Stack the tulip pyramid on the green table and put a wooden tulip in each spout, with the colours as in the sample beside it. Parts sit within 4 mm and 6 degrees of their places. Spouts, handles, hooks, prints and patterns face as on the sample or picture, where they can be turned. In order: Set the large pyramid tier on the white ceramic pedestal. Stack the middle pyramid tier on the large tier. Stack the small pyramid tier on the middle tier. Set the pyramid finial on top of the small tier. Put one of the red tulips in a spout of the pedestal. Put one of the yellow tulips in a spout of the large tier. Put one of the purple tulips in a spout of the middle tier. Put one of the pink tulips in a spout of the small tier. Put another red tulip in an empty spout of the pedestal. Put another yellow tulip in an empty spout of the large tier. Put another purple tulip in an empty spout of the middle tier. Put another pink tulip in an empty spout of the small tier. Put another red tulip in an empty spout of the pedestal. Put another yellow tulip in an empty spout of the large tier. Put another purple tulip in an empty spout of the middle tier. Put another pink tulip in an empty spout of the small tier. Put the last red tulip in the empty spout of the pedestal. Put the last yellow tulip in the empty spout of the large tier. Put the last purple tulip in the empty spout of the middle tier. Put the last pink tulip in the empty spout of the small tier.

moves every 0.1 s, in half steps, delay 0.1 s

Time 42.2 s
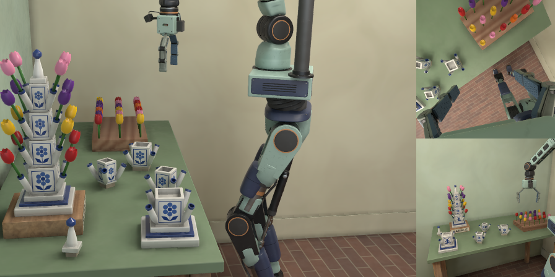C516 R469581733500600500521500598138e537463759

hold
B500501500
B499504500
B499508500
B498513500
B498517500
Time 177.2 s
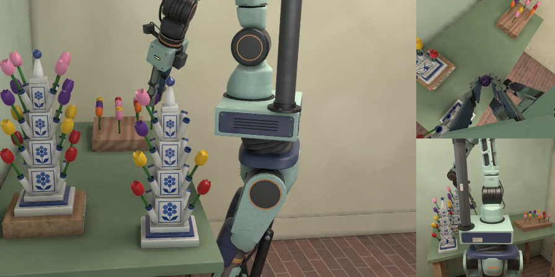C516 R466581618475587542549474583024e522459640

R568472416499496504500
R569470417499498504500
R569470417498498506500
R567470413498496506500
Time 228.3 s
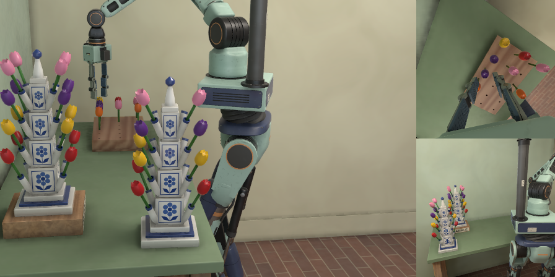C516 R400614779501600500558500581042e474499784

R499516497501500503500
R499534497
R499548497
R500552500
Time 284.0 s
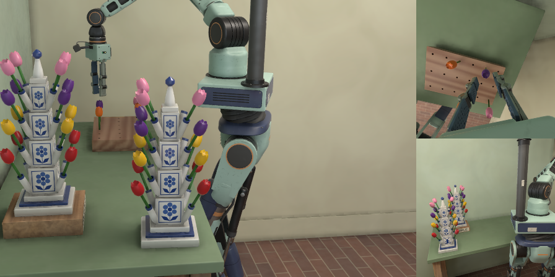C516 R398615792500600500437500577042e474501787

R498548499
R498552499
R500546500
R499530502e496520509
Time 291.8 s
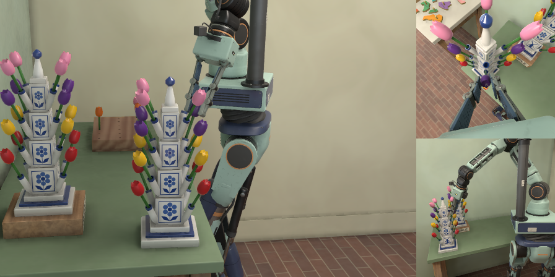C516 R493580586470588464411488544025e490474684

hold
R500500500
hold
R500500500500500500517
R500500500
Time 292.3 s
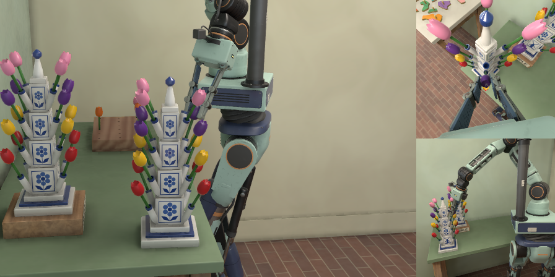C516 R492581586470588464411487544025e489475683

hold
hold
hold
hold
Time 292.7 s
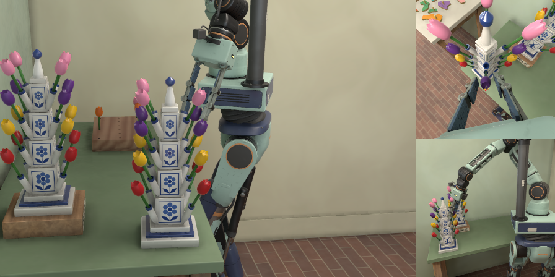C516 R492581586470588464411487544042e489475683

R505484506
R511466515
R514450529
R511446541501502498500
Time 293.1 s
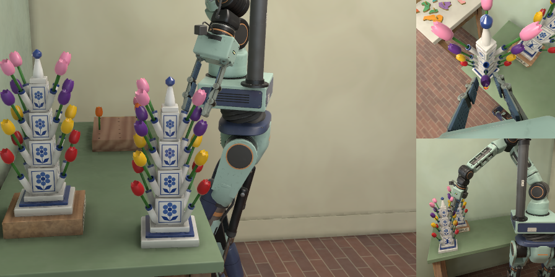C516 R493579587470588464411488544042e491473685

R493460563503504495500
R472484583504506491500e517468577
R455506593505508489500
R447520595505508489500
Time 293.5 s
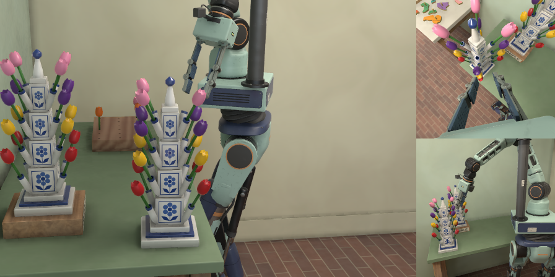C516 R492569600472590466412490546042e496465700

R446528589505508489500
R443530590505510489500
R444530588507510490500
R443532590508508488500e512494535
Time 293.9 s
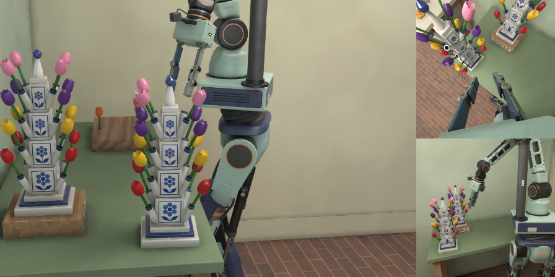C516 R480575620477593470414496551042e502461714

R444532592508508488500e502498533
R443530590507510490500e495500533
R445530591506510492500e485502536
R447528592506510492500
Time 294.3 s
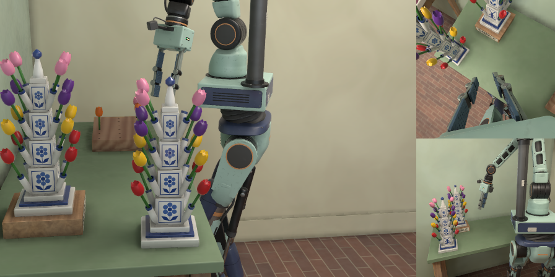C516 R468582640483596476418500557042e504460721

R449524596506510492500
R452522598506510492500
R456518599506510492500
R459516603507510493500
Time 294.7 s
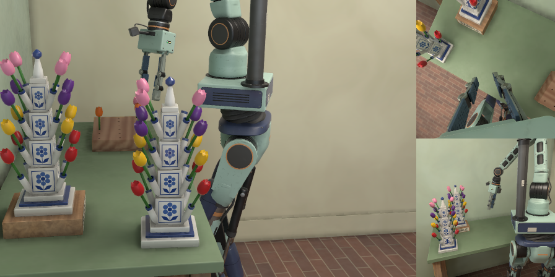C516 R458587658488597479421503562042e498461732

R463512603506510495500
R467510604506510495500
R471508606506510495500e508512559
R475508607505508496500e512512557
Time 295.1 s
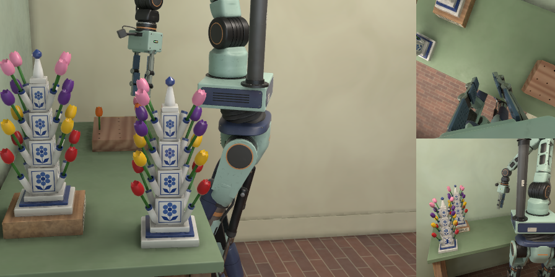C516 R450590680492598483426506567042e497464744

R477508608505508496500e519510550
R481508608507510497500e522510542
R483508610507510497500
R485510606506510499500
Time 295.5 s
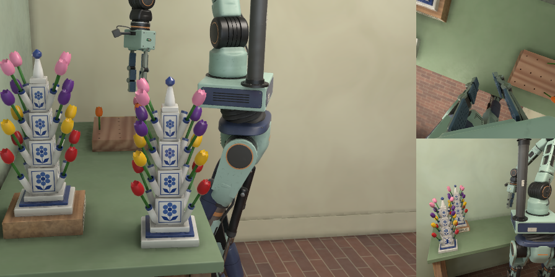C516 R444592706495599486432506573042e501467758

R486510609506510499500
R489510609505510496500
R489510609505510496500
R487510607506510499500
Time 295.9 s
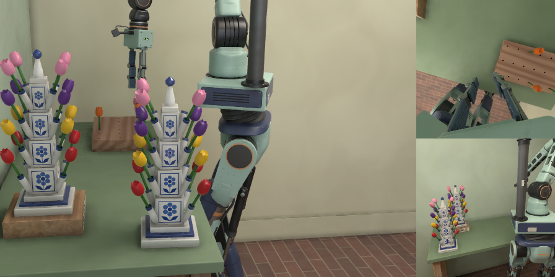C516 R441594727496599489437506577042e506470767

R487510610506510499500e515518532
R490510607507508497500e511522534
R490512607507508497500e508522535
R490510607506510499500
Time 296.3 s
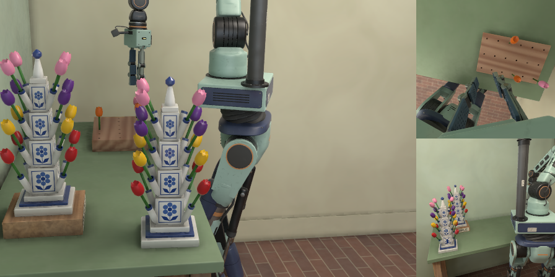C516 R438596754497600492443505582042e509475775

R489510609506510499500
R489512609506510499500
R489514609506510499500
R487516610506510499500e494534537
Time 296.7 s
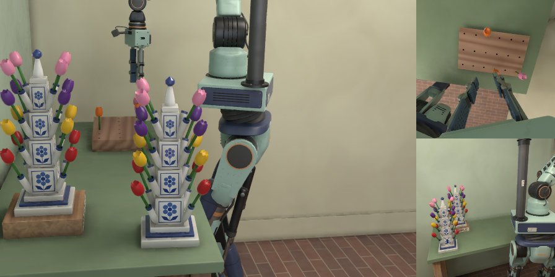C516 R437598774498600494448504585042e510480783

R488522606506508499500e492540540
R489528601506508499500e487540537
R489540590506508499500e482542534
R490550571506508499500e478542531
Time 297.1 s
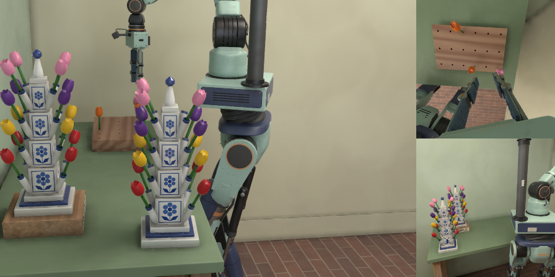C516 R434604801499600497455502589042e509489791

R494550544
R498538518503502499500
R498520503
hold
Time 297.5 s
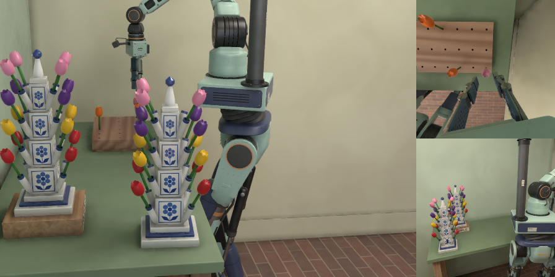C516 R433614812500600499458501591042e505497797

hold
hold
hold
R500516500
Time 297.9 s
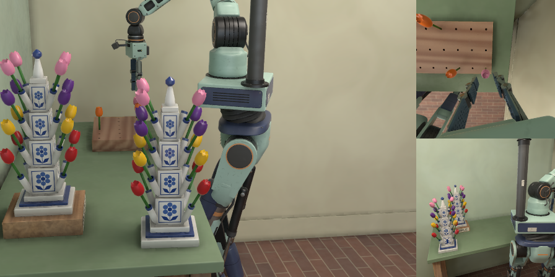C516 R433614812500600500458500591042e505497797

R500532500
R500546500
R498552499
R500546500502502501500
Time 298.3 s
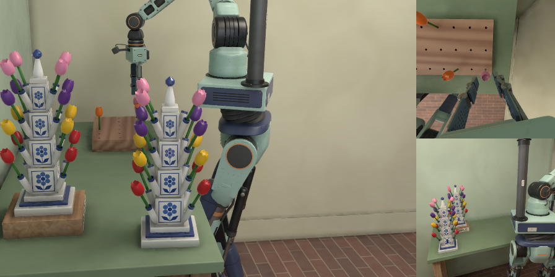C516 R433620812500600500458501591042e503499799

R500530500
R501514498
hold
R500500500
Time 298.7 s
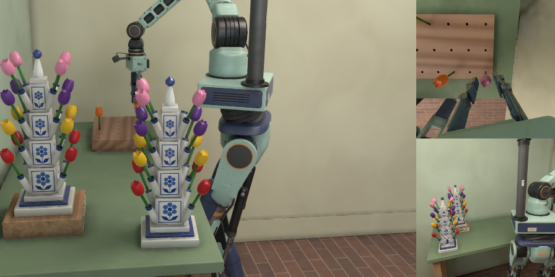C516 R433628811500600500459500591042e500503800

R500500500500500500460
R500500500500500500460
R499500502500500500460
R499500502500500500464
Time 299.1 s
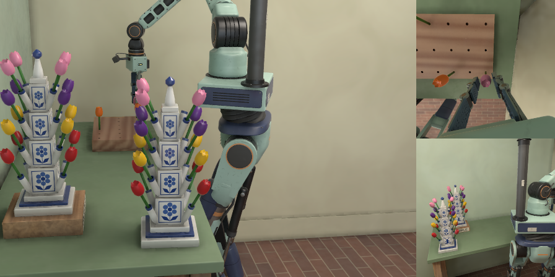C516 R433628811500600500459500591031e500503800

hold
hold
hold
hold
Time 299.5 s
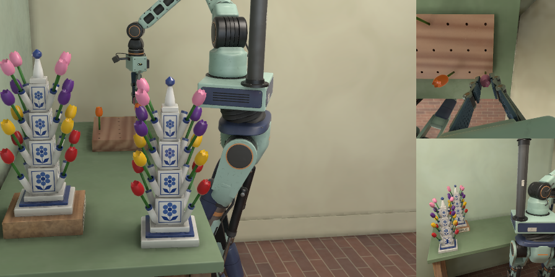C516 R433628812500600500459500591024e500503800

hold
hold
R500482500e512496501
R500460500
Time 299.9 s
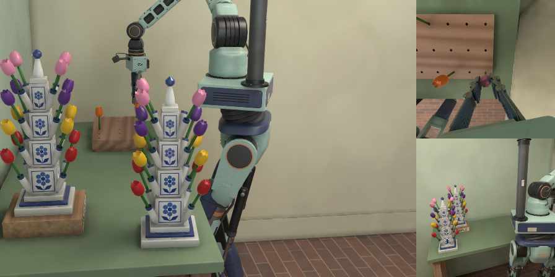C516 R433628811500600500459500591024e500503800

R501432498
R499412494
R495404475499498502500
R492412448497496501500e520450463
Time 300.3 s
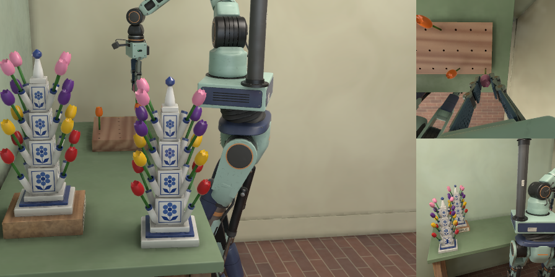C516 R432612811499600500459499591024e505496796

R490424426497496501500e516454460
R491438411497496501500e511454459
R494452403496494502500e507458458
R497462398496494502500e506462460
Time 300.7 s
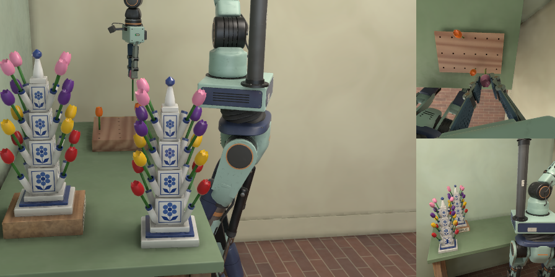C516 R431596794498600500456499590024e508484787

R500474393496494502500
R506482392496494502500
R510488390494494501500
R513492393494494501500
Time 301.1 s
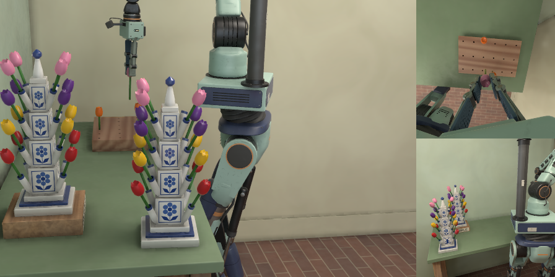C516 R431590770496600498452500588024e509476777

R513494393494494501500e499480466
R514494391496494502500e497482466
R514494391496494502500
R514496391494496501500
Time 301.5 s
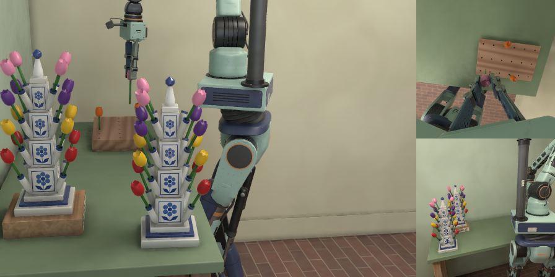C516 R434589750495600496448501586024e509470768

R513496393494494501500
R514496391494494501500
R516496392496494502500
R513496393496494502500e481490465
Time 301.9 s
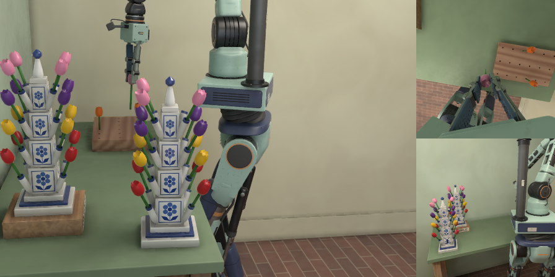C516 R438588723494600493445503583024e506466758

R516496392494494501500
R516494392494494501500
R518492393496494502500
R519490392496494502500
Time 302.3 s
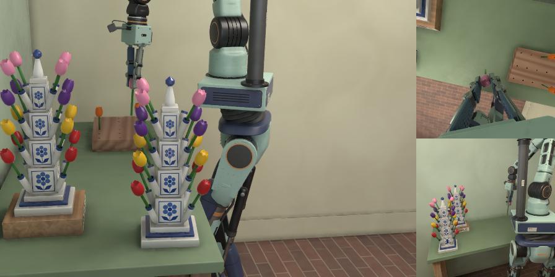C516 R442587699493599491441504581024e502463748

R521488391495494504500
R524486395495496504500
R528482396495496504500
R530478397493494503500
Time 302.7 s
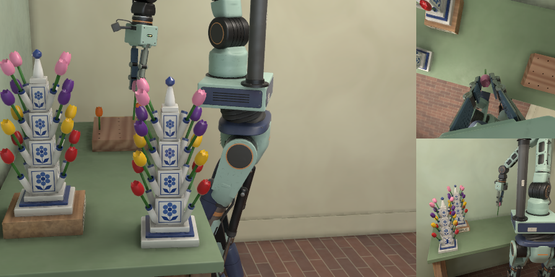C516 R447584676491599488438503578024e501461736

R535474400494494505500
R538472402494494505500
R544468401494494505500
R543466406494494505500
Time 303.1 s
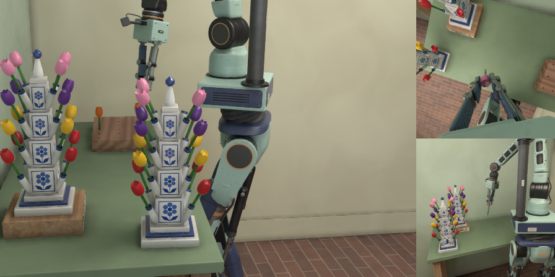C516 R454579657488598485435503576024e503460726

R548462409493494507500
R553458413493494507500
R555456416493494507500
R554454418493494507500e496502488
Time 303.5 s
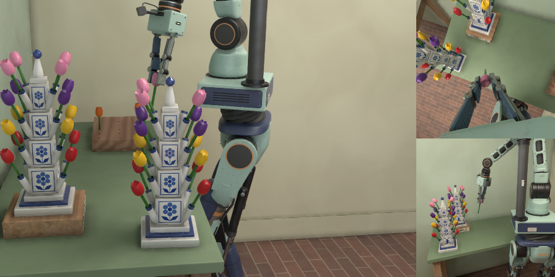C516 R467570634483596480431503573024e507459720

R557452420492494509500e484504489
R560450420492494509500e474506485
R562450421492494509500e467508477
R562452421492494509500e461512468
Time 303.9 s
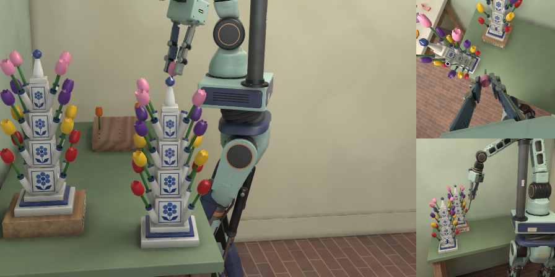C516 R479559617477594474428502569024e505460717

R558454419492494509500e466514457
R558460419493494510500e474516446
R550478420493494510500e476518435
R538498424492494509500e478522434
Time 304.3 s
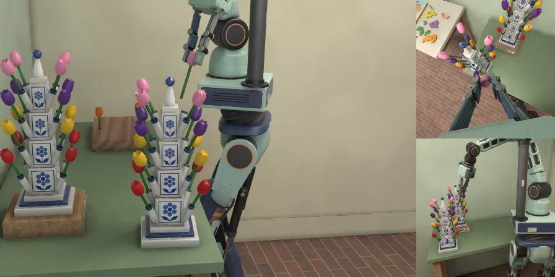C516 R492550600472591468425500566024e498463707

R517516444494496505500
R502522470495496504500
R498516489
hold
